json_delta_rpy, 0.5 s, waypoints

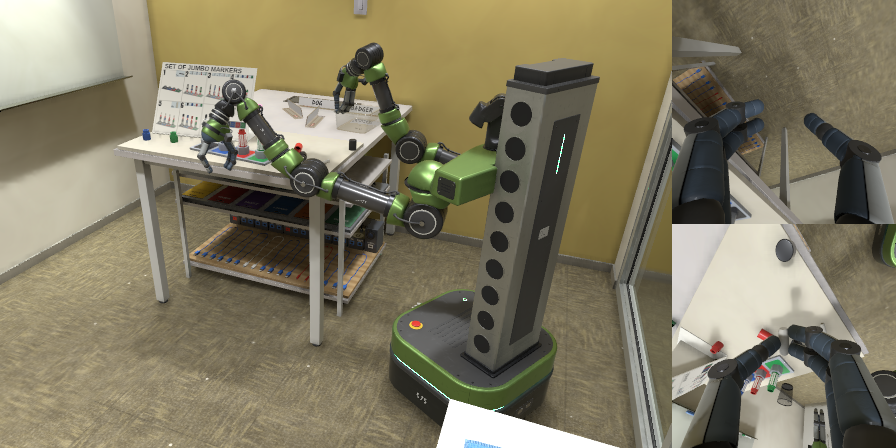R 630 129 941, 23 16 -96, -97 9 -21, 7, tips 0 -12 145, 12 12 147, -12 11 147. L 592 640 837, 0 0 -100, 2 100 0, 44, tips 0 31 145, 12 -30 146, -12 -30 146. Base. Camera -882 1322 1437, 70 -55 -45, -61 -79 2

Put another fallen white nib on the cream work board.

{"right": {"position": {"x": -11.3, "y": 52.8, "z": -117.0}, "rotation": {"roll": -8.8, "pitch": 11.6, "yaw": 14.1}, "grip": 0.00, "thumb": {"thumb_x": 0.0, "thumb_y": 5.4, "thumb_z": -1.9}, "index": {"index_x": 0.0, "index_y": -4.7, "index_z": -2.0}, "middle": {"middle_x": 0.0, "middle_y": -4.7, "middle_z": -1.5}}, "left": {"position": {"x": 0.1, "y": 0.0, "z": -0.2}, "grip": 0.34, "thumb": {"thumb_x": 0.0, "thumb_y": 0.1, "thumb_z": -0.1}, "index": {"index_x": 0.0, "index_y": 0.6, "index_z": -0.1}, "middle": {"middle_x": 0.0, "middle_y": 0.0, "middle_z": -0.1}}, "base": {"forward": -0.2, "left": 0.0, "turn_left": 0.0}}
